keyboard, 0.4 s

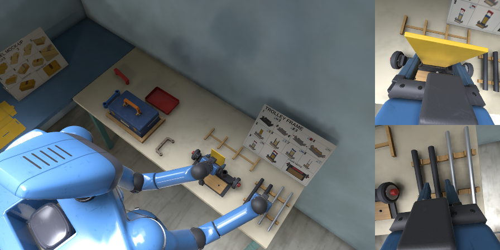R 375 1514 463, 31 87 39, 78 0 -62, 38. L 139 1450 652, 44 71 55, 78 0 -62, 84. Base. Camera 1593, -1 85 52, 100 1 0

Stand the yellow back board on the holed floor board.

L> f19 x10
